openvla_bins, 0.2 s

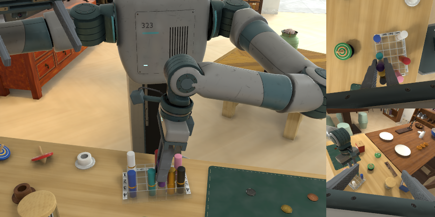R -236 -114 603, 48 85 -23, -78 30 -55, 128. L -5 155 738, -17 86 49, -12 -51 85, 19. Camera 581, 0 -86 -51

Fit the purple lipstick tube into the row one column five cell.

128 128 128 128 128 128 255 126 105 117 128 128 128 1
